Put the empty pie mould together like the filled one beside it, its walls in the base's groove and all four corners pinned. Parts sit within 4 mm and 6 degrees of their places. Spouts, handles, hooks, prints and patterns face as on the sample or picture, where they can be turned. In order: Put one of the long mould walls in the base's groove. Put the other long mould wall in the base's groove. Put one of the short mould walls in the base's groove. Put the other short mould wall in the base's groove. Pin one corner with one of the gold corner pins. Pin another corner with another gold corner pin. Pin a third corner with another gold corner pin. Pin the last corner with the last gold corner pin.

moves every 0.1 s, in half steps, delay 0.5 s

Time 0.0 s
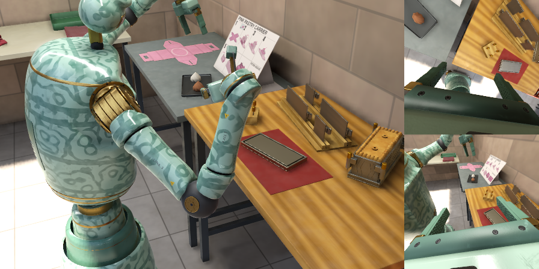C530 R512616520487534593595477521110e493664455 L490620648531595496556478420110e420607680

hold
R498500499 B501500497
B502502489
B504504478
L498498499 B506505466
B508506457
B510507448
B512508440
B513509433
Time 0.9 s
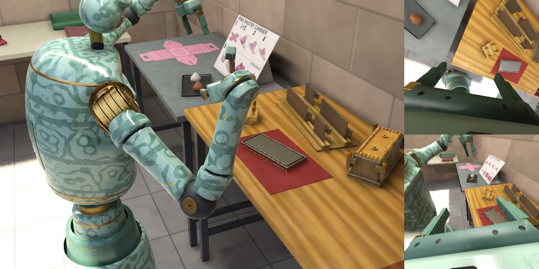C530 R512616517490534594596477518110e491664453 L494620645531595495553478418110e425607681

B514510429
B514510426
B515510424
B515510423
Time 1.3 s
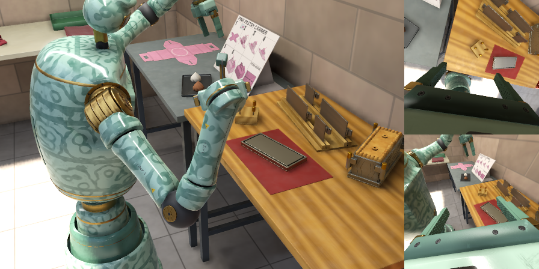C530 R509616503505534594597477503110e478664444 L511620633530595490540478411110e449607679

B514510425
B514510430
R497498501 B513509434
B511508441
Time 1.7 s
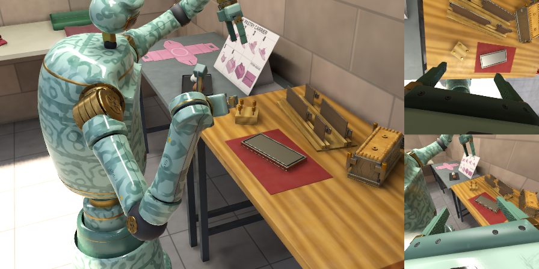C530 R501616486526534590595477480110e458664435 L533620612527595484518478404110e483607670

B510507449
B508506457
B506505467
B504503478
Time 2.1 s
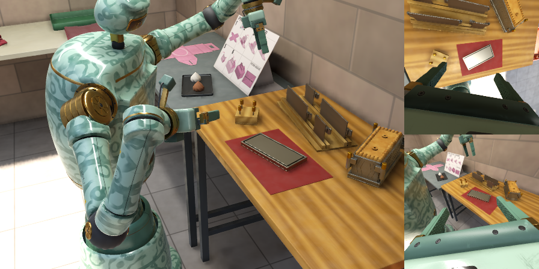C530 R490616471546534582589477460110e436664431 L549620586523595478497478402110e513607655

B502501489
hold
hold
hold
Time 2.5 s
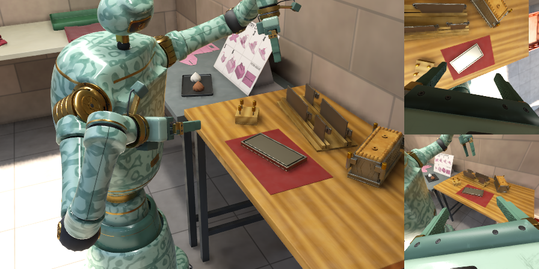C530 R482616463557534575582477448110e423664430 L556620569519595475483478404110e529607642

hold
hold
L500502504500496500500
L502506510501492498500
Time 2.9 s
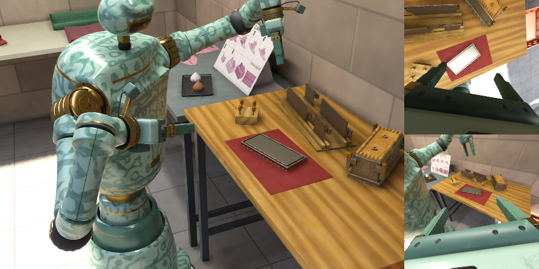C530 R480616462558534574581477447110e421664430 L557620567519595475482478404110e531607640

L508512516502486496500
L512518522502480496487
L516524528503474497500
L518528536504468495486
L519530538505466493500
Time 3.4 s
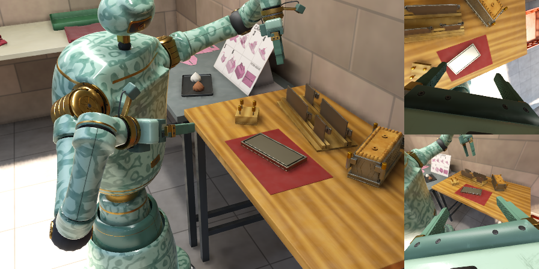C530 R480616462558534574581477447110e421664430 L557620567520595475484478404110e531607640

L519532538505466493487
L519532538506466496500
L518532540506464496486
L518530540507464494500
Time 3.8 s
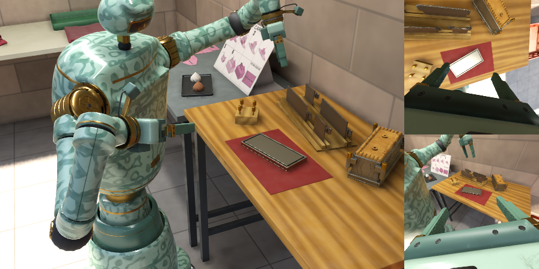C530 R480616462558534574581477447110e421664430 L560625573526595481500480402084e530610645

L518530540506466496487e489496517
L516530539506464496500e489490515
L515530541508464497487e491488511
L518532540508466497500e492488510
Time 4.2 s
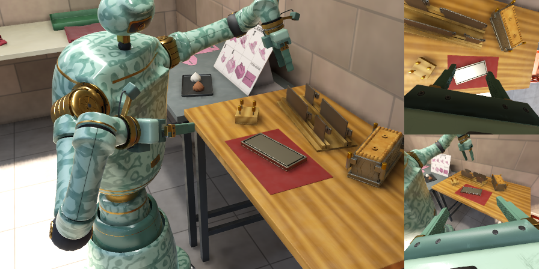C530 R480616462558534574581477447110e421664430 L565632581534594493525483405057e528612649

L518528540508466497500e495488507
L513530542507464499500e498492504
L514532540507464499500e500496500
L514530538507466499500e503496499
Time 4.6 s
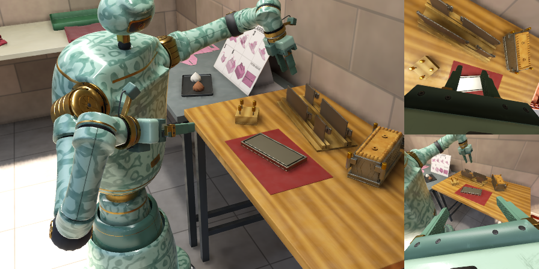C530 R480616462558534574581477447110e421664430 L569639590537593507550486415031e526611652

L514530540507466499500e504494495
Re498500499 L514530540507464499500e503488493
L512530538508464501500e502484490
L512530538508466501500e505490489
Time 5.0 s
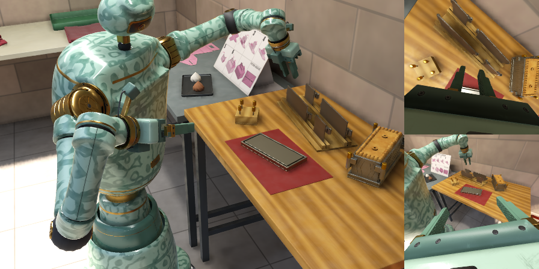C530 R480616462558534574581477447110e421664430 L573646599535591522571489431030e525609652

L512530538506466500500e507498488
L512530538506466502500e507500488
L512530538507466503500e511502483
L512530538507464503500e511506483
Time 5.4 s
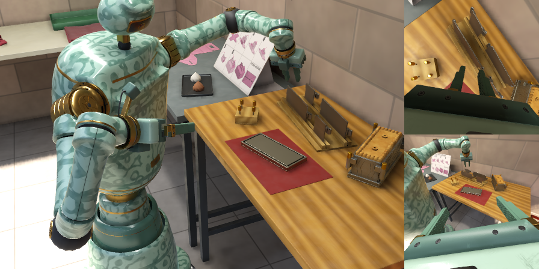C530 R480616462558534574581477447110e421664430 L576653608528589536587492452030e525607651

L511530537507464503500
L511528537507466503500
L510528534506468502500
L507524529504472502500
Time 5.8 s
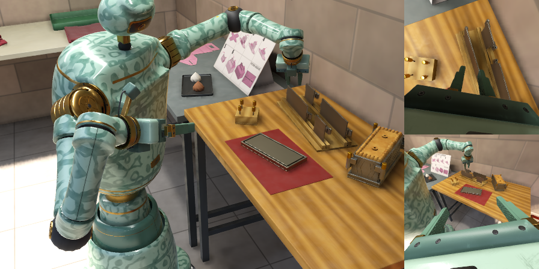C530 R480616462558534574581477447110e421664430 L579660616515588546597495477030e527607648

L505520524503478503500
L505512515503486503500
L503506508502492501500
L500502504501496498500
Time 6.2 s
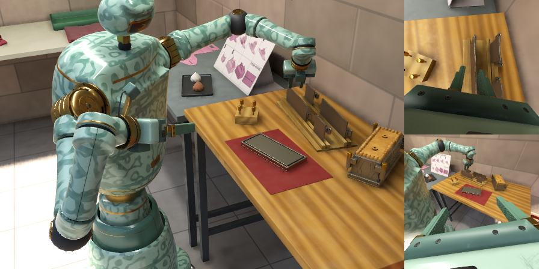C530 R480616462558534574581477447110e421664430 L582667624499585553600499504030e530610644

hold
L499500502500500500500
hold
L500498500
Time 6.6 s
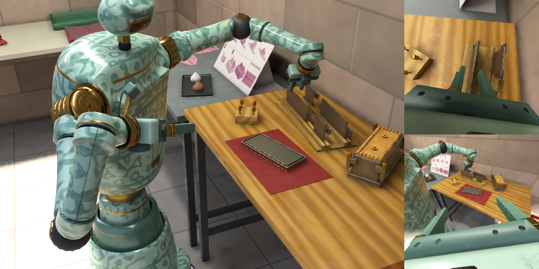C530 R480616462558534574581477447110e421664430 L584671629489584554598501519030e532612641

hold
hold
hold
L500506500
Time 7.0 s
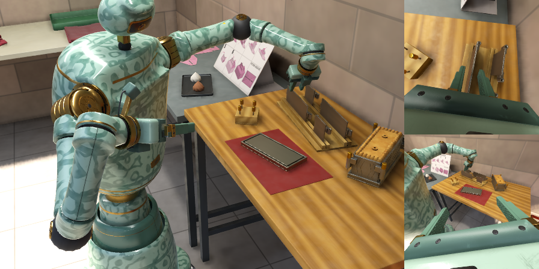C530 R480616462558534574581477447110e421664430 L584672629489584554598500520030e532612641

L498514499
L499528497
L499538497501500498500
L499544497
L499540497499500497490
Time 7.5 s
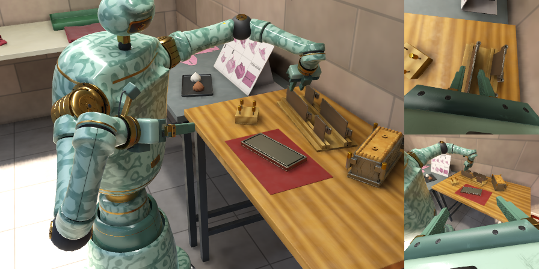C530 R480616462558534574581477447110e421664430 L584672629489584554598500520030e532613641

L501530498
L501518498
L499508497
hold
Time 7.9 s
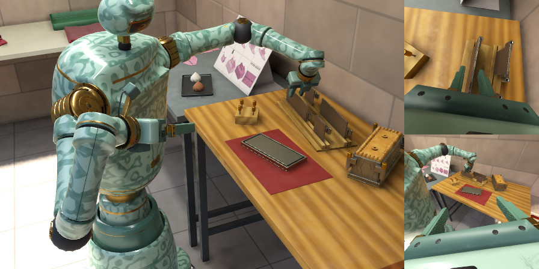C530 R480616462558534574581477447110e421664430 L584680628489583554598500520030e533617641

hold
L499498502500502500480
hold
L499500502500500500500
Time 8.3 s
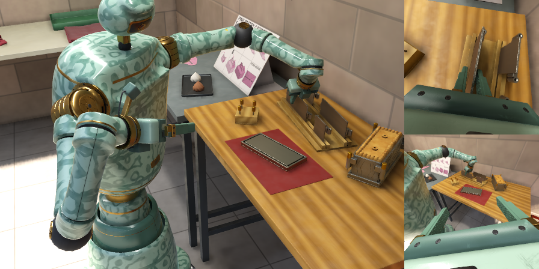C530 R480616462558534574581477447110e421664430 L584685628490584554598499520020e533620640

hold
hold
hold
L498490499
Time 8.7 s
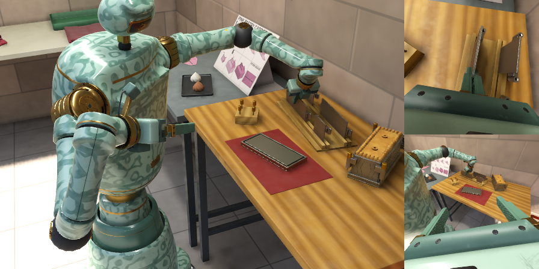C530 R480616462558534574581477447110e421664430 L584685628490584554598499519002e533620640

L498478499
L500464500500502500500
L500454500500506500500
L500452500500518500500
L501454498500528500500
L500456494500534500500
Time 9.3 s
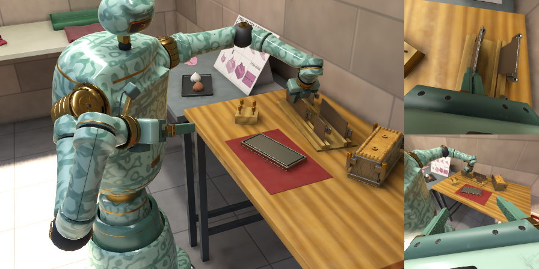C530 R480616462558534574581478447110e421664430 L584683628490584554598499519002e533619641

L497458486500536500500
L490464476500536500500
L485472468502536501500
L483484463502536501500
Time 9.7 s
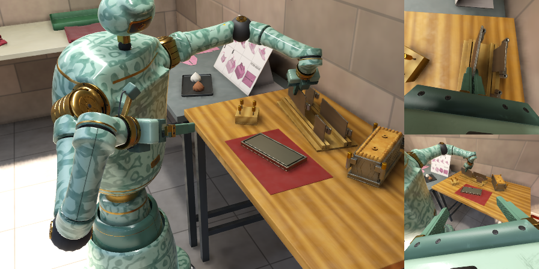C530 R480616462558534574581477447110e421664430 L584673628497584554600499507002e531613644

L483494458500536500500
L483500458499536502500
L481502457499536502500
L481504457500534500500
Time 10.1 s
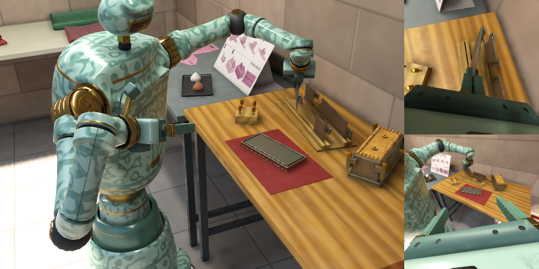C530 R480616462558534574581477447110e421664430 L583665623513584553598499478002e528608647

L481504457500534500500
L482502456500536500500
L479502457500536500500
L479504457499536502500
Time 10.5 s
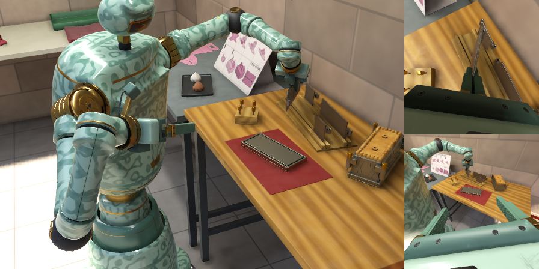C530 R480616462558534574582478447110e421664430 L579665613527584548588500452002e527608649

L479504457499536502500
L479502457500538500500
L479502457498536499500
L480504455500536500500
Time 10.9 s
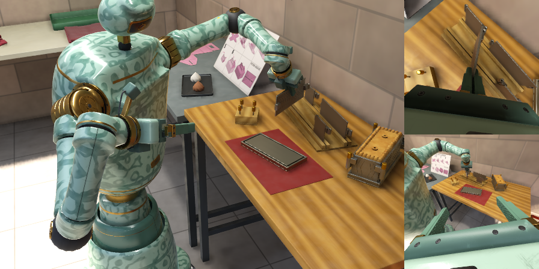C530 R480616462558534574581477447110e421664430 L574666604539583539571500430002e527608649

L480504455500536500500
L478502454500536500500
L477502456499536502500
L477502456499536502500e502498494
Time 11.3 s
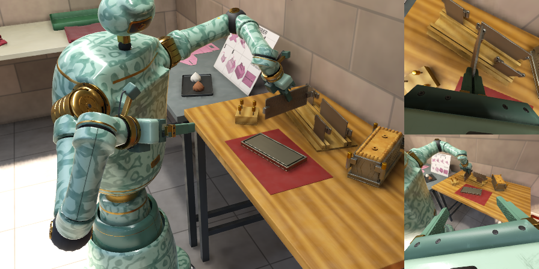C530 R480616462558534574581477447110e421664430 L570667594548583527549500413002e527609649

L478502454500536500500e503496497
L478502454500538500500e503498493
L477504456500536500500
L475502455498536499500
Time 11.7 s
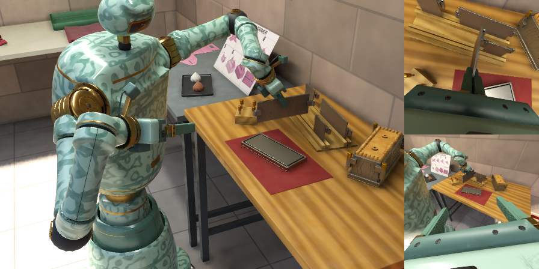C530 R480616462558534574581477447110e421664430 L565668584553584513522501403002e528610648

L475502455498536499500
L477502456500536500500
L475504455500536500500
L474502454500538500500
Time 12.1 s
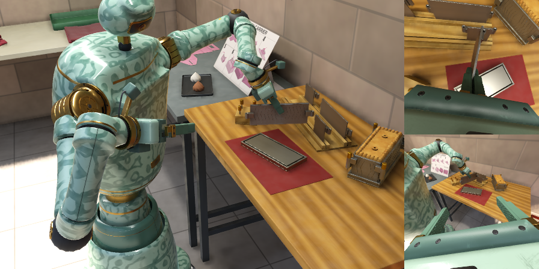C530 R480616461558534574581477447110e421664430 L560669574555584498494501400002e528609646

L474502454500538500500
L475506457500536500500
L476510458498536499500
L479520463498536499500
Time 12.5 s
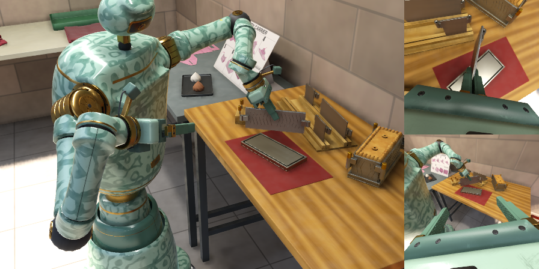C530 R480616462558534574581478447110e421664430 L554670563552584483467501406002e530610645

L481530473500534500500e503510497
L487530484500530500500e500512500
L493526491500524500500
L497520497500516500500
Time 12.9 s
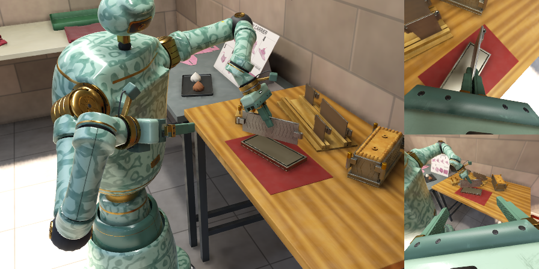C530 R480616462558534574581477447110e421664430 L549671554545584469441501419002e531612642

L498510499500510500500
L497504501
hold
hold
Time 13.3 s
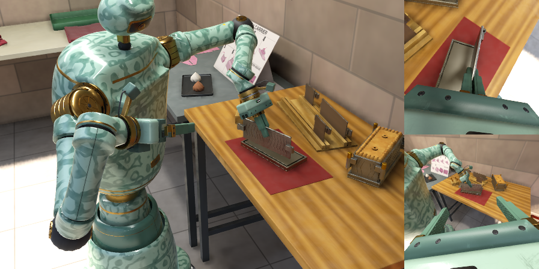C530 R480616462558534574581477447110e421664430 L546678549536584459424501435002e532615642

hold
hold
hold
hold
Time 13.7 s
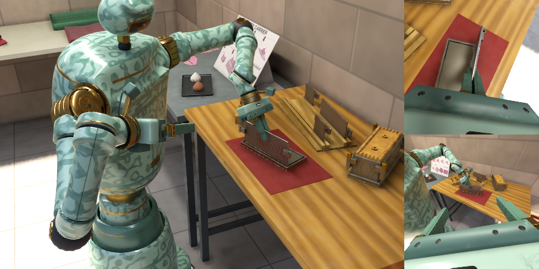C530 R480616462558534574581477447110e421664430 L545680549535584458421501438002e532616643

hold
L498496499
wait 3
L498502504
L498504506499500502500
L497506507496500505500
L498508506
L498510504
L499510502
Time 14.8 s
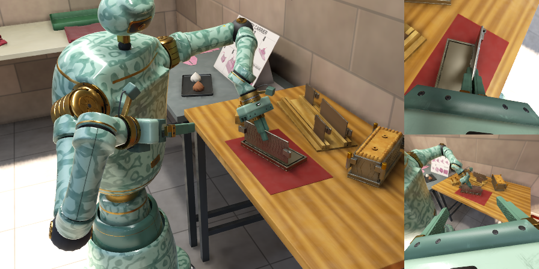C530 R480616462558534574581477447110e421664430 L545679549535584458421501438002e532616643

L500510500
L500510500
L497510501
L497508501
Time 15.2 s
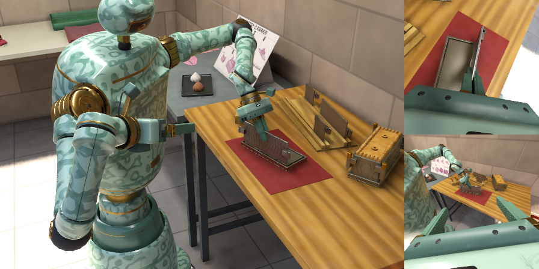C530 R480616462558534574581477447110e421664430 L545681550533584456421498438002e531618645

L500508500
L500506500
hold
L499502502500500500500
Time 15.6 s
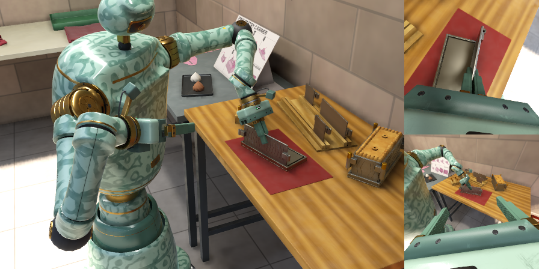C530 R480616462558534574581477447110e421664430 L545684550533584456421498438002e531620644

hold
hold
L498504499
L498508499
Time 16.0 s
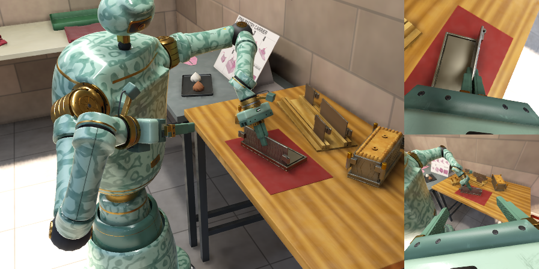C530 R480616462558534574581477447110e421664430 L545685550533584457421499438002e531620644

L500498500
hold
hold
hold
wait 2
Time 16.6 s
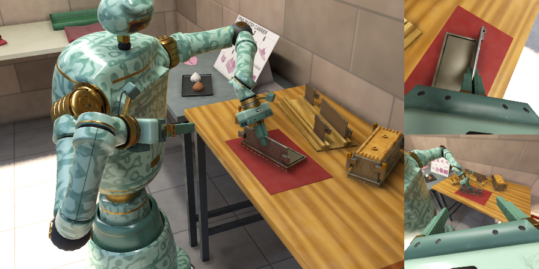C530 R480616462558534574581477447110e421664430 L545685550533584457421499438002e531620644

L497500501500500500515
hold
hold
hold
hold
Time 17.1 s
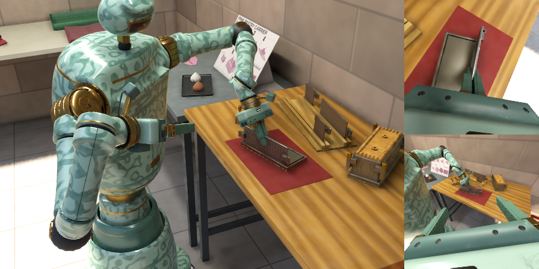C530 R480616462558534574581477447110e421664430 L545685550533584457421499438002e531620644

L500498500
hold
hold
L500490500
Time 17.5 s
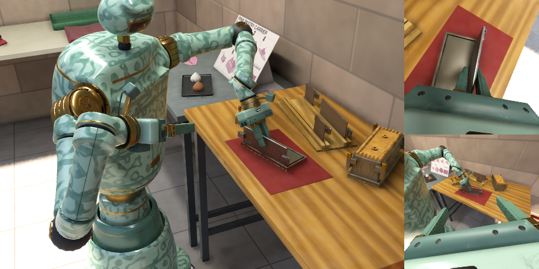C530 R480616462558534574581477447110e421664430 L545685550533584457421498438017e531620644

L500478500
L498460499500502500500
L500444500498504499512
L512430507496508498500
L527426518497512497500
L551452534497514497500
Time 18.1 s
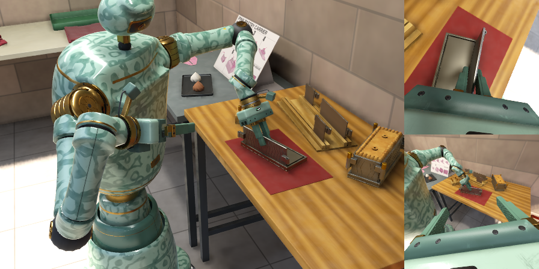C530 R480616462558534574581477447110e421664430 L545683550533584457421499438017e531619644

L573480548496516498500
L584494554494516498500e474510537
L584496554495514496500e477504529
L584496554495514496500
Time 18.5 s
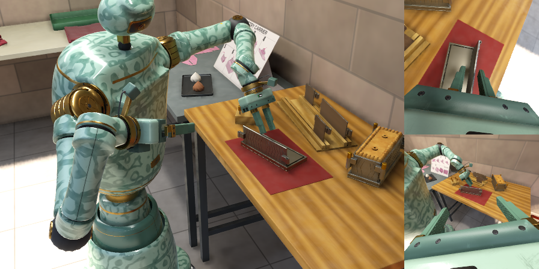C530 R480616462558534574581477447110e421664430 L548669552531583454418499443029e528614649

L581496555497514497500
L580500557497514497500
L584500554497516497500
L584500554495516496500
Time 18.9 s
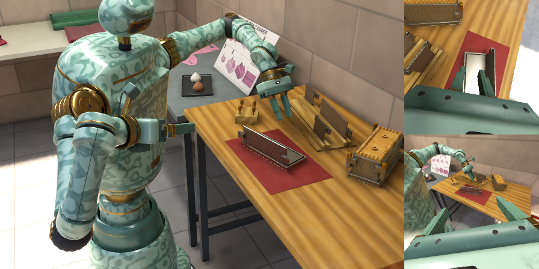C530 R481616462558534574582478447110e421664430 L566666562526581447412498453029e522615658

L581502555496516494500
L578510552498514495500
L576514551497514497500
L564514544497512497500
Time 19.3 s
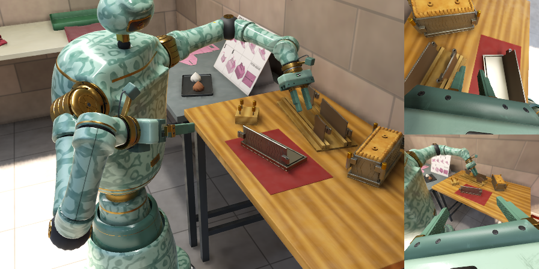C530 R480616462558534574581478447110e420664431 L584666574521579442407498464029e522617658

L551514534499508497500
L534510523501506498500
L519504512501504498500
L508502508
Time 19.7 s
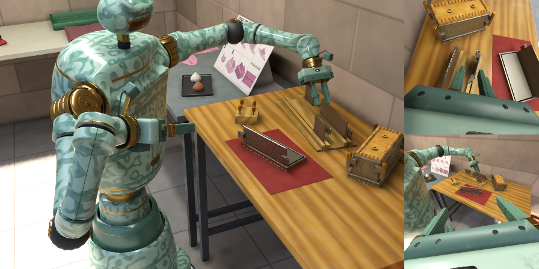C530 R480616462558534574581477447110e420664431 L602668585515576437403499475029e528620650

L505500504
hold
hold
hold
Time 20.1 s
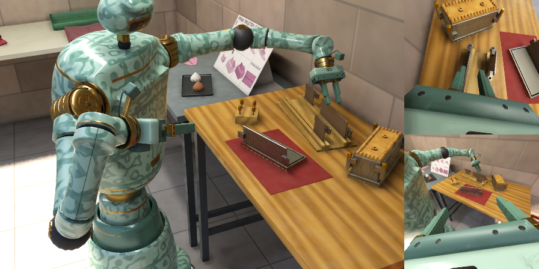C530 R480616462558534574581477447110e420664431 L610670590512575435402499481029e533623641

hold
L499506502
L500516500
L499530497
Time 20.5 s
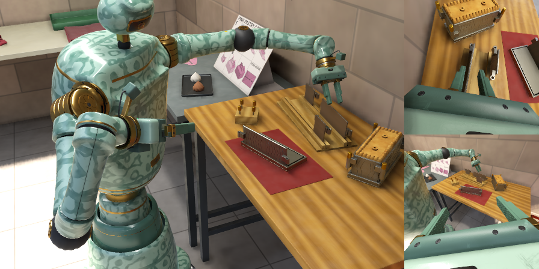C530 R480616462558534574581477447110e420664431 L611670591512575436402499481029e533623640

L500542496500502500500
L499546497
L499544497502500501491
L499532497
L501520498500500500500
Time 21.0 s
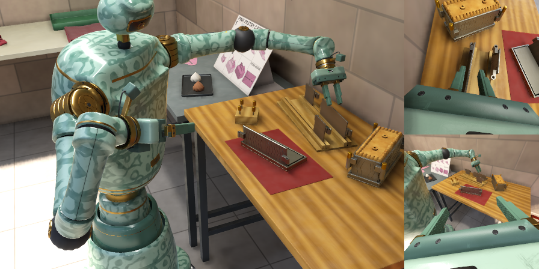C530 R480616462558534574581477447110e420664431 L611673591512575435402499480029e533625639

hold
hold
L499498502
L499498502500500500480
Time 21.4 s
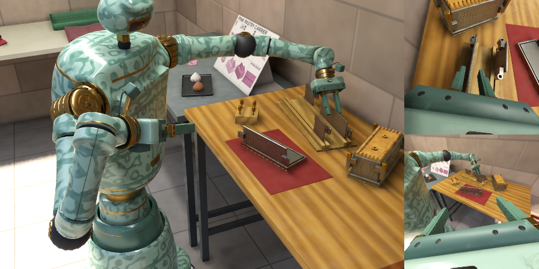C530 R480616462558534574581478447110e420664431 L611683590511576436402499481020e534629637

hold
L498500499
hold
hold
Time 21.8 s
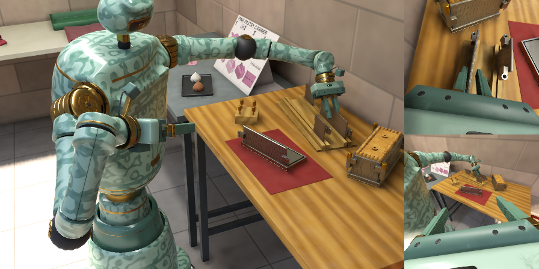C530 R480616462558534574581477447110e420664431 L611685590511576436402499481020e534630636

hold
L500490500
L500480500
L498466499
